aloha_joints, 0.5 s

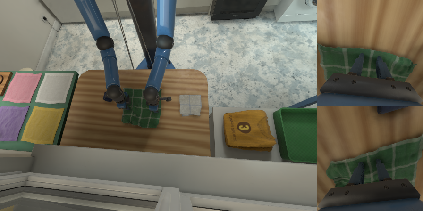R joints -19 20 74 0 -94 -70, 534 -58 151, 0 1 -100, -100 2 0, 36. L joints -10 18 77 0 -95 -82, 541 136 151, 0 0 -100, 100 -3 0, 38. Torso joints 673. Base. Camera 812 276 1028, -31 -14 -94, -8 99 -12
[-0.171, 0.321, 1.340, 0.000, -1.663, -1.426, 0.40, -0.331, 0.356, 1.289, 0.005, -1.640, -1.214, 0.39, 0.673, 0.000, 0.000, 0.000]

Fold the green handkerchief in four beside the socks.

[-0.172, 0.323, 1.331, -0.001, -1.657, -1.425, 0.34, -0.331, 0.358, 1.280, 0.005, -1.634, -1.215, 0.31, 0.672, 0.000, 0.000, 0.000]
